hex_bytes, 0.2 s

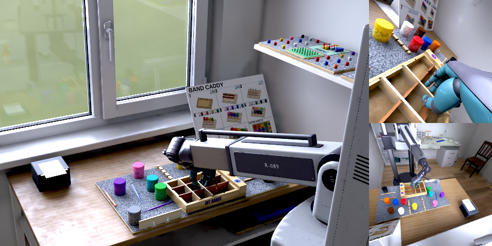R 87 943 1531, 8 100 4, 74 -8 67, 16, tips 15 34 122, 24 67 123, 6 62 123, -8 30 75, -18 31 67. Base. Camera 1000, 1 41 91, 100 -3 0

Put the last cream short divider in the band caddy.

7DA7176DC817829630D6A8008008008007ED8008008008007FF8068147FC809811800800800
